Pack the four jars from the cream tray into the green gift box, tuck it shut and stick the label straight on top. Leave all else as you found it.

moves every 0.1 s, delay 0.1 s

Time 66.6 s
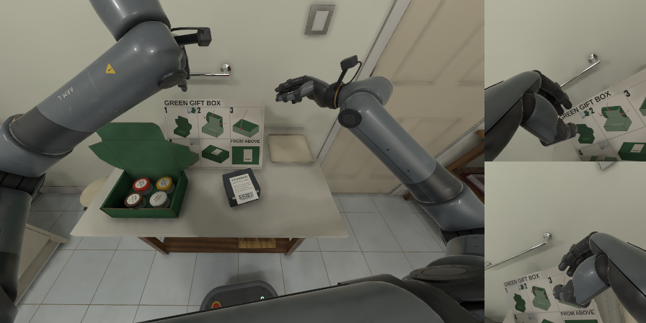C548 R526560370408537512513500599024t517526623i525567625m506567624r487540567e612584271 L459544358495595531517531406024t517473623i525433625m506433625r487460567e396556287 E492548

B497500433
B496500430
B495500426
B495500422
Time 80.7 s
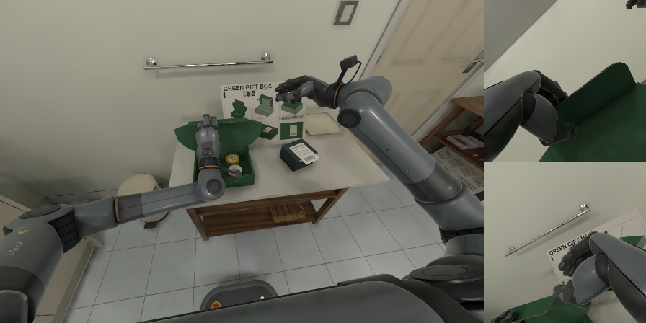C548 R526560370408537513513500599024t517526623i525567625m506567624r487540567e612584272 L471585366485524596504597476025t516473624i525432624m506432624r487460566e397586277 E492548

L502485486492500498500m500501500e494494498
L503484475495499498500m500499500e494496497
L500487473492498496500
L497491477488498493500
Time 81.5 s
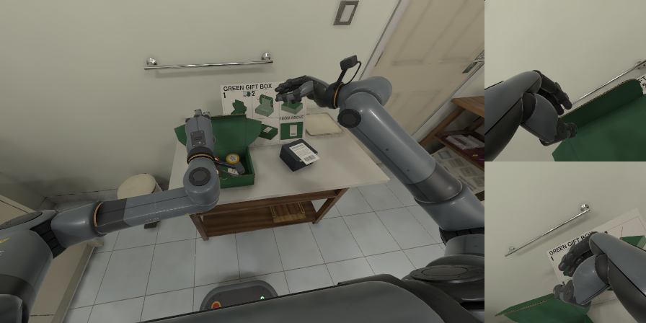C548 R526560370408537513513500599024t517526623i525567625m506567624r487540567e612584271 L469577352490557582522581446023t516473624i525433624m506433624r487460566e394587272 E492548

L484497497487497486500e496502494
L482497498488497485500
L480498500489497485500
L479498502491497485500
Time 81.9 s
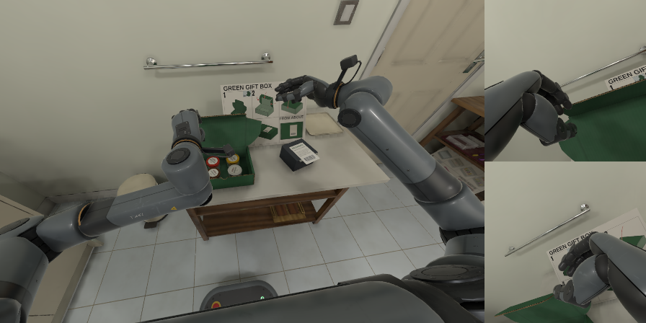C548 R526560370408537513513500599024t517526623i525567625m506567624r487540567e612584272 L462577351501572569541563433023t516473624i525433624m506433624r487460566e392588268 E492548

L477499503492498484500
L475500505492499483500
L474501506494500482500e488502477
L472503507495500482500
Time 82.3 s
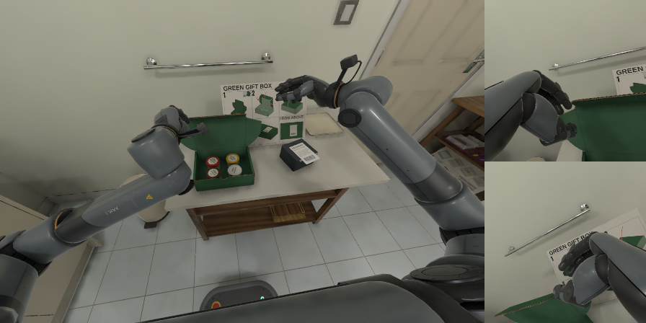C548 R526560370408537513513500599024t517526623i525567625m506567624r487540567e612584272 L453577352520578559555541427023t516473624i525433624m506433624r487460566e387590260 E492548

L472505508496501482500
L473507509498502482500
L473510510499504482500
R500505501 L473513510499505482500
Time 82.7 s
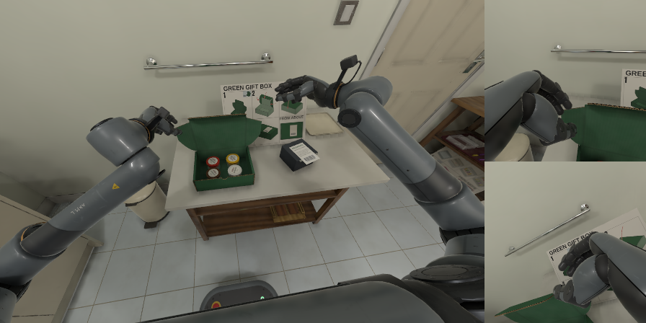C548 R526560370408537513513500599024t517526623i525567625m506567624r487540567e612584271 L442579356543572554562521424023t516473624i525433624m506433624r487460566e384593247 E492548

R500525507 L474515510501506482500
R501545512500501500500 L476517511502507483500
R501553514500502500500 L479521511503508484500
R501554515 L481523510504509484500
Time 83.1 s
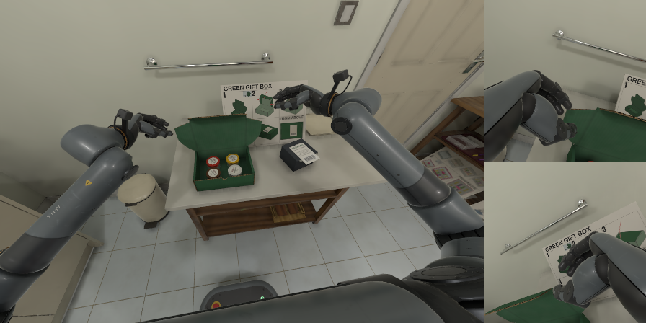C548 R526573373408537513514500599024t517526623i525567625m506567624r487540567e609591269 L431585360566557549557506418023t516473624i525433624m506433624r487460566e384597237 E492548

R500554514500501500500 L482524509504510485500
R500548512 L484523508504509487500
R500528507500501500500 L491514505503505492500e492489497
R500509502 Le496494499
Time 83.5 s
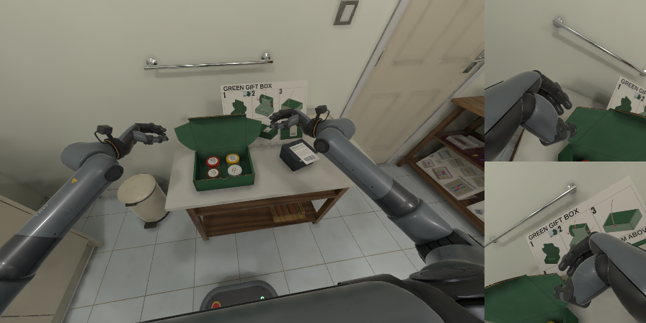C548 R526594379408537514515500599024t517526623i525567625m506567624r487540567e606597268 L425595364582538542546500411023t516473624i525433624m506433624r487460566e381593233 E492548

L500499499
hold
R500499500
hold
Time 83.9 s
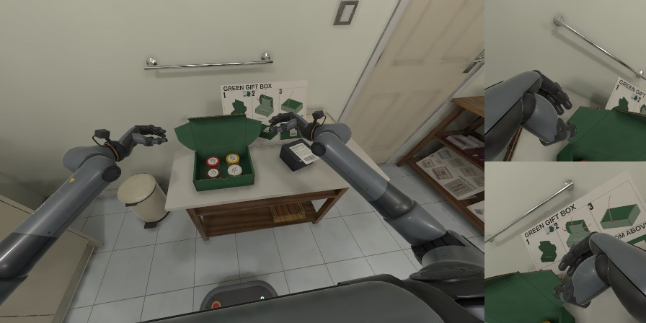C548 R526595379408537515516500599024t517526623i525567625m506567624r487540567e605597268 L425595364583538542545500411023t516473624i525433624m506433624r487460566e380593234 E492548

R500499501 L499500500
hold
R500499500
hold
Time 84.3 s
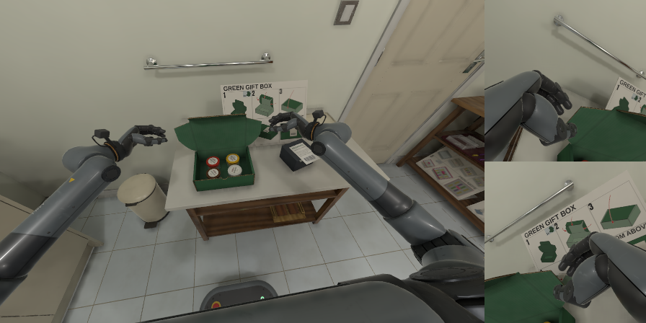C548 R526595379408537515516500599024t517526623i525567625m506567624r487540567e605597268 L424595364583538542545500411023t516473624i525433624m506433624r487460566e380593233 E492548

hold
R498500501i500499500 L501500502
R490503506500502500500t500503500i500498500m500499500r500500499 L507502510t501497500m500501500
R481505511499503500500t501507499i500496499m500497499r500500498 L513504518500499500500t501493498i500502499m500503499r500500498
R477506513499502500500t500501500i500500499m500499500r500500499 L516505521t500498500i500500501m500501500r500501500
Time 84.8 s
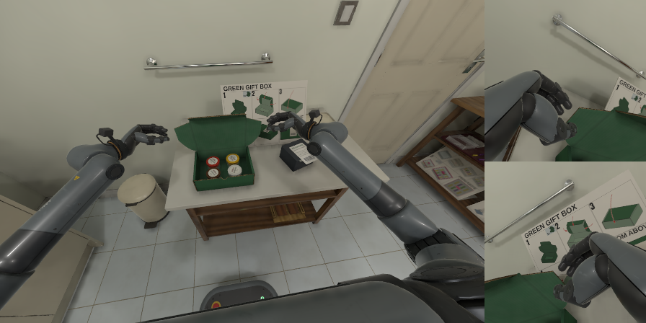C548 R522595382409537517518500598020t517529623i525565625m506566624r487540566e601600271 L427596368582538542546500411020t517470623i525434624m506434624r487459566e383595238 E492548

R478504511500502500500i500501500r500500501 L517504518500499500500t500502500r500500501
R480502506r500500501 L517502513t500504501i500500501
R482500503 L516500509
R489499502 L510499505
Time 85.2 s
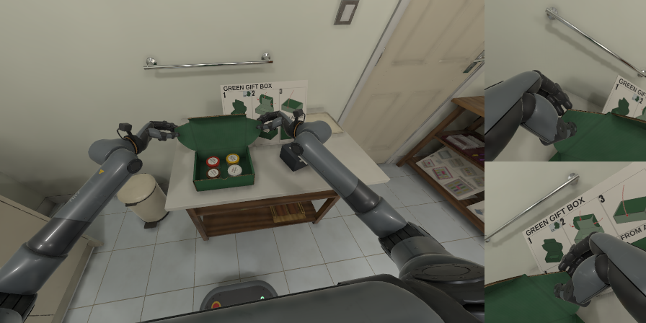C548 R513596385409537518520500598021t517528623i525566625m506566624r487540567e593605276 L434596375582538543546500411021t517472623i525434625m506434624r487460567e388600245 E492548

hold
hold
Rt500502500i500498500m500498500 Lt500497500i500505499m500502500
Rt500505500i500495500m500495500 Lt500495500i499507499m500504500
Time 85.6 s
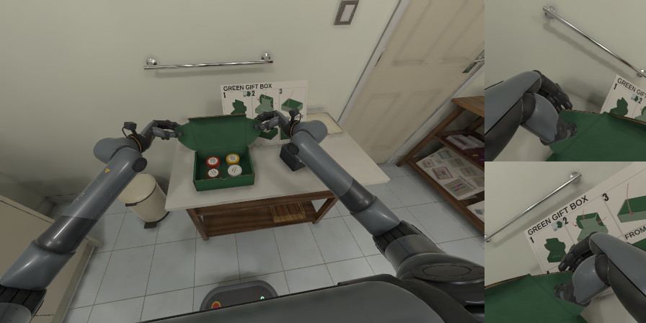C548 R512596386409537518520500598021t517528623i525565625m506566624r487540567e592605276 L435597375582538543546500411020t517472624i525435625m506434624r487460567e389601246 E492548

Lt500495500m500504500
Rt500504500i500495500m500495500 Lt500496500i500504500m500505500
Rt500504500i500495500m500495500 Lt500496500i500504500m500505500
Rt500504500i500495500m500495500 Lt500496500i500504500m500505500
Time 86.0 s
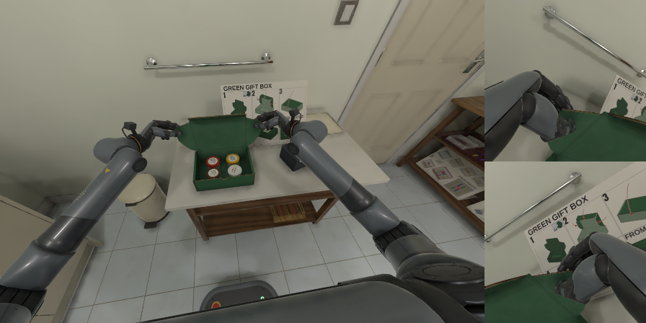C548 R512596386409537518520500598009t517534623i525559625m506559625r487540567e592605276 L435597375582538543546500411008t517466624i524442624m506441624r487460567e389601246 E492548

Rt500504500i500495500m500495500 Lt500496500i500504500m500505500
Rt500504500i499495500m500495500 Lt500496500i500504500m500505500
Rt500501500m500499500 Lt500499500m500501500
Rt501510496i500495498m500495497r500500499 Lt501489496i500504498m500505497r500500498
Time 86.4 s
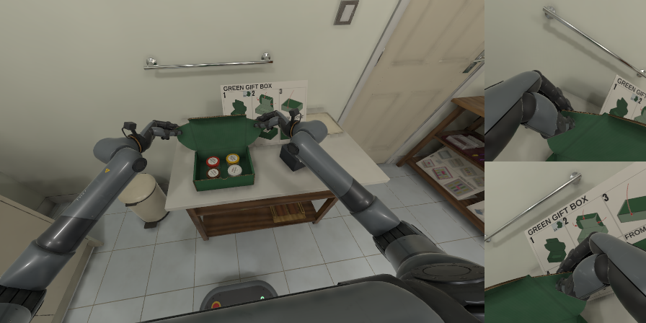C548 R512596386409537518520500598002t517536624i524554625m506556625r487540567e592605276 L435597375582538543546500411002t517463624i524446625m506444625r487460567e389601246 E492548

Rt503521491i499491495m500490494r500500497 Lt503478490i499509495m500510494r500500497
Rt504529486i499487493m500486492 Lt504471486i499513494m500514492r500500497
R501500499500501500500t504527487r500500497 L500499499500499500500r500500497
R501500496500505499500i499487494m500486492r500500497 L501499496500495500500i499513494r500500497
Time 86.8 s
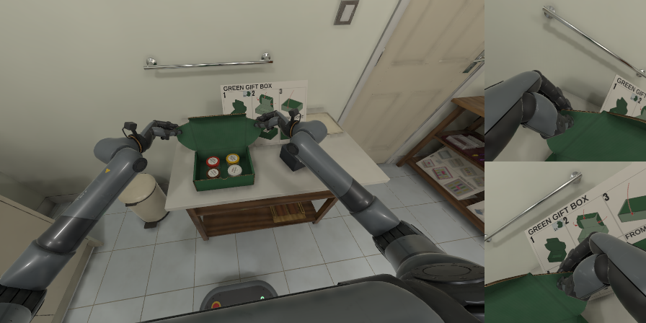C548 R512597385409537519520500598000t517540622i524553624m506555624r487540563e592606276 L436597375582538543547500412000t517460622i524447624m506445624r487459563e389601246 E492548

R501500492500510499500t504526488r500500497 L502500492500490501500r500500497
R500501489499512499500r500500497 L503500490499487501500r500500497
R499501489499513499500 L504499490499487501500
R498501490499513499500m500485492r500501497 L505499491500487501500m500514492r500499497
